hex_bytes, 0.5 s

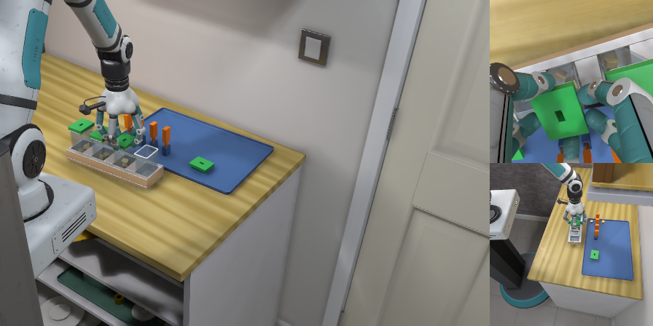R -269 787 1241, 2 100 -2, 13 1 99, 50, tips 0 -39 146, 22 -7 146, 13 18 146, -22 30 146, -38 -13 147. Base. Camera 894, 4 56 83, 100 -8 0

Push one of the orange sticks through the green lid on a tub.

7E080A6F18007FF7F1A758008048078287F880782282D80780380480F8038057FC800800800
